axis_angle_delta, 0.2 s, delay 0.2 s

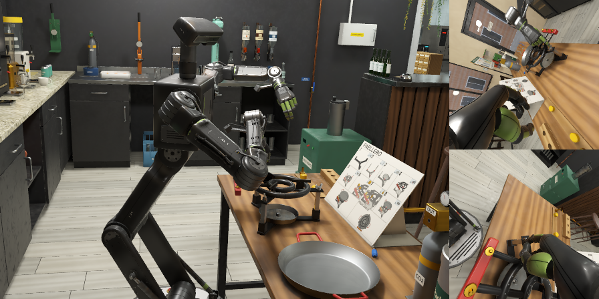R 299 12 168, 14 -30 -94, 9 95 -29, 0, tips 33 78 94, 27 108 122, 5 40 64, -10 38 58, -22 38 54. L 404 429 311, 42 -3 -91, -14 99 -10, 26, tips 16 -26 125, 24 -67 125, 6 -67 125, -10 -40 66, -21 -39 60. Base. Camera 409 -1615 734, -14 95 -28, 99 16 5

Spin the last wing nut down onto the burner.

right position: 0.0 2.4 0.0; rotation: -0.05 0.02 1.00 0.5; thumb: 0.0 0.0 0.0; index: 0.4 0.3 -0.1; middle: 0.0 0.0 0.1; ring: 0.0 0.0 0.0; little: 0.0 -0.1 0.1
left position: -0.1 0.0 0.0; gripper: 2.6; thumb: 0.0 0.1 0.0; index: 0.0 0.0 0.0; middle: 0.0 0.0 0.1; ring: 0.0 -0.1 -0.1; little: 0.0 0.0 0.0
base: 0.0 0.0 0.0
